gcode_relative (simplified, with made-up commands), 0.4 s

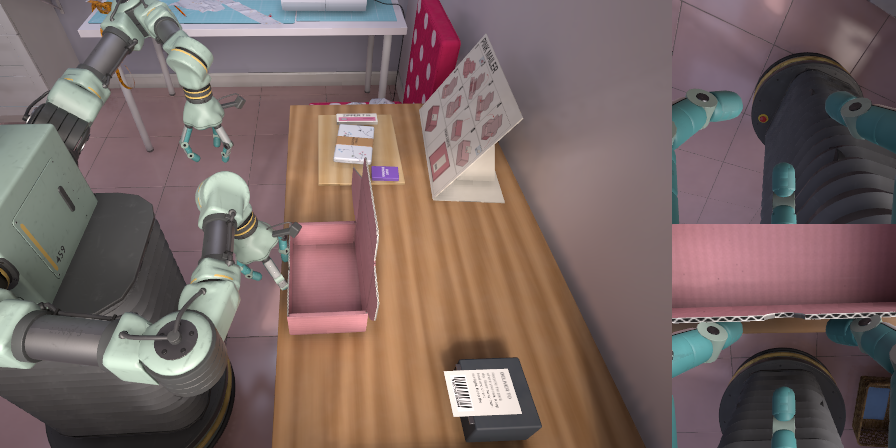R 489 -17 843, 29 -2 -96, -50 -85 -14, 64, tips 0 -40 147, 34 20 147, -35 20 146. L 328 307 915, 0 -4 -100, 81 -58 2, 64, tips 0 40 146, 35 -20 146, -35 -20 147. Base. Camera 581 -545 1586, 5 66 -75, 100 -6 1

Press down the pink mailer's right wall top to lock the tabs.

T1 G91 G1 X4.2 Y-0.9 Z-0.1 A-0.1 B0.1 C0.1 S64.3
T2 G91 G1 X-8.9 Y11.3 Z0.5 A0.9 B-0.2 C5.0 S64.2
